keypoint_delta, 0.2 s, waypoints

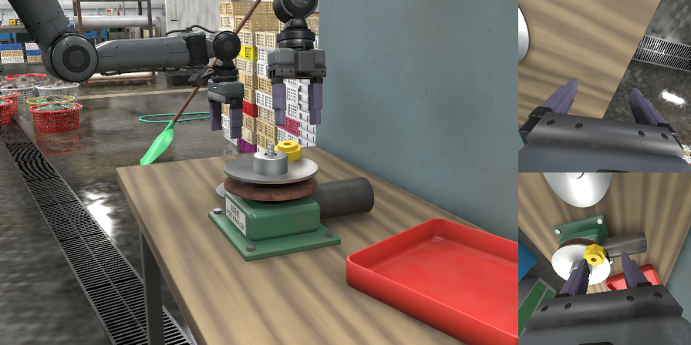R 70 197 961, 3 97 -23, 94 5 33, 58. L -85 299 1322, 0 100 0, -52 0 85, 94. Camera 380, 0 30 95, 100 0 0

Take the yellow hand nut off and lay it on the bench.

R495508508475494494512491454 L500500500
